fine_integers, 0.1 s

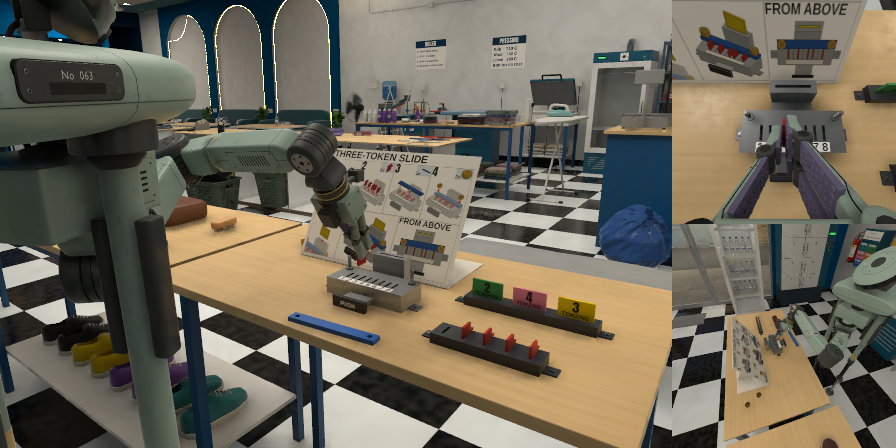R 567 -312 112, 49 -23 -84, -41 -91 1, 3. Base. Camera -380 -508 415, 94 24 -26, 24 -97 -3
56652,-31207,11204,28309,-6124,8385,287,0,0,0

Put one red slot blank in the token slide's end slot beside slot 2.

58900,-28648,10504,28358,-6123,8405,34,-6,0,0
